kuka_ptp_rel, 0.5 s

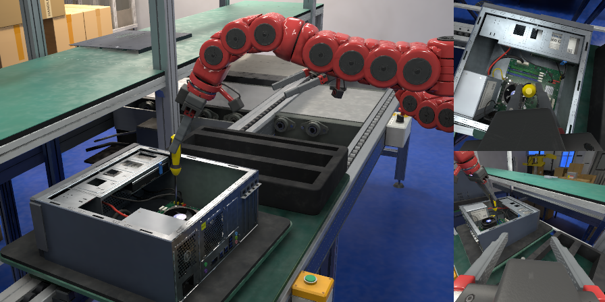R joints 31 11 -2 25 62 -30 -44, 701 -183 1127, 70 64 -32, 67 -74 -4, 80. L joints -29 29 19 5 0 -27 8, 816 188 1085, 43 11 -90, 28 -96 2, 23. Torso joints 783. Camera 238 1120 1518, 40 -83 -38, -90 -43 -1

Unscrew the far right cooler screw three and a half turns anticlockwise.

L: PTP_REL {A1 4.34, A2 1.36, A3 -5.05, A4 -1.72, A5 -10.47, A6 0.10, A7 22.71}
L: GRIP(0.0)
